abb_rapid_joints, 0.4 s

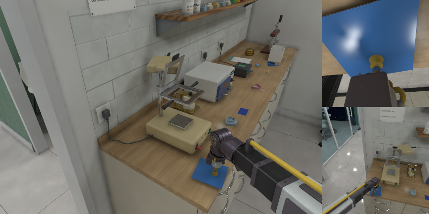R joints -59 84 62 67 0 -84 -38, 358 522 9, 0 0 -100, 99 13 0, 0. Torso joints 669. Camera -254 348 712, 69 50 -53, 59 -81 -1
MoveAbsJ [-59.5,83.8,61.7,67.3,0.0,-83.7,-38.2], vmax, fine, tool0;
g_MoveTo 0.0;
Set_torso [668.7];

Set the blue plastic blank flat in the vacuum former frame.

MoveAbsJ [-59.3,90.3,60.8,66.2,0.1,-90.3,-38.4], vmax, fine, tool0;
